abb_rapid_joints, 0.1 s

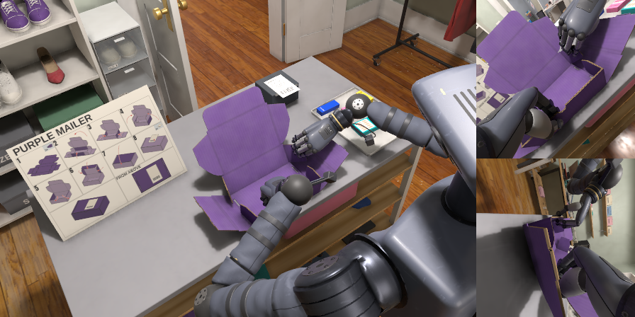R joints 39 32 -39 83 96 -62 -106, 588 -95 56, 52 38 -76, -40 90 18, 0, tips 15 39 124, 22 50 126, 3 51 124, -13 51 123, -27 49 109. L joints 37 28 -59 122 16 -93 58, 459 60 48, 1 0 -100, -99 14 -1, 0, tips 15 -39 124, 21 -52 126, 4 -50 125, -13 -46 121, -27 -49 109. Torso joints 737. Base. Camera -120 448 988, 62 -29 -73, -50 -86 -8
T_ROB_R: MoveAbsJ [38.6,32.5,-38.8,83.3,95.6,-61.7,-105.8], vmax, fine, tool0;
T_ROB_R: g_MoveTo 0.0;
T_ROB_R: Set_thumb [15.3,38.6,123.7];
T_ROB_R: Set_index [21.6,50.2,125.6];
T_ROB_R: Set_middle [3.4,51.3,124.4];
T_ROB_R: Set_ring [-12.6,51.1,122.5];
T_ROB_R: Set_little [-27.4,48.9,109.5];
T_ROB_L: MoveAbsJ [36.6,28.2,-59.3,122.1,15.6,-92.7,57.9], vmax, fine, tool0;
T_ROB_L: g_MoveTo 0.0;
T_ROB_L: Set_thumb [15.1,-38.8,123.7];
T_ROB_L: Set_index [21.1,-51.6,125.8];
T_ROB_L: Set_middle [4.0,-49.9,125.2];
T_ROB_L: Set_ring [-12.8,-46.4,120.6];
T_ROB_L: Set_little [-27.4,-48.7,108.9];
Set_torso [736.7];
Set_base [0.0,0.0,0.0];

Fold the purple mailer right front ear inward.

T_ROB_R: MoveAbsJ [33.6,35.4,-40.1,92.5,87.7,-50.6,-102.4], vmax, fine, tool0;
T_ROB_R: Set_thumb [19.7,70.9,106.3];
T_ROB_R: Set_index [18.6,30.4,116.1];
T_ROB_R: Set_middle [4.1,44.6,121.0];
T_ROB_R: Set_ring [-11.2,44.2,119.4];
T_ROB_R: Set_little [-27.3,48.8,109.5];
T_ROB_L: MoveAbsJ [36.5,28.2,-59.4,121.1,15.9,-92.0,57.5], vmax, fine, tool0;
T_ROB_L: Set_thumb [17.0,-68.9,108.7];
T_ROB_L: Set_index [18.2,-25.3,111.3];
T_ROB_L: Set_middle [4.3,-46.8,123.9];
T_ROB_L: Set_ring [-12.3,-44.4,120.3];
T_ROB_L: Set_little [-27.8,-48.9,109.7];
